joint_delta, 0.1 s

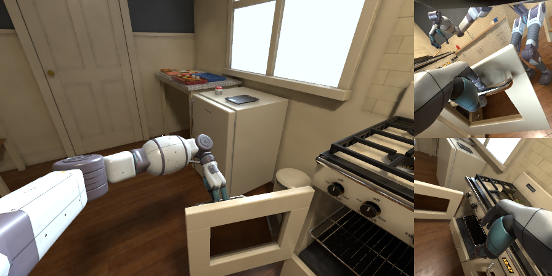R joints 118 69 -66 130 72 -78 45, 645 -240 956, 0 -1 -100, 97 26 0, 58, tips 22 19 153, 30 97 155, 6 98 154. L joints 95 51 -67 69 128 -94 -103, 714 322 675, -15 -30 -94, 42 84 -34, 0, tips 18 -48 152, 32 -68 153, 6 -69 155. Torso joints 273. Base. Head 35 27. Camera 256 53 1250, 73 51 -46, 57 -82 0

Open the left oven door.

R499502501502499502501501t500500500i500500500m500500500 L500502500504500503503501t502500499i500496500m500497499 B500500500
